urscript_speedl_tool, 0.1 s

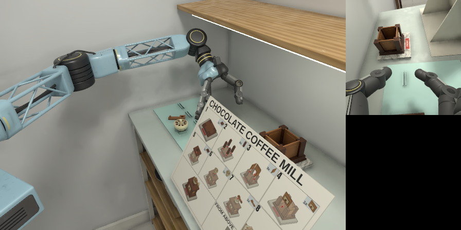R 169 498 862, 38 64 -66, -92 20 -34, 48, tips 0 -37 175, 30 125 157, 0 35 178, -30 123 159. Base. Camera 1438, -4 52 85, 100 8 0

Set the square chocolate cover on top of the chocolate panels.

speedl(in_tool([-0.033, -0.014, 0.009, 0.06, -0.30, 0.20]), a=5)
rq_move(174)
set_thumb([0.000, 0.000, 0.000])
set_index([0.000, 0.000, 0.000])
set_middle([0.000, 0.000, 0.000])
set_ring([0.000, 0.000, 0.000])
set_base([0.000, 0.000, 0.00])
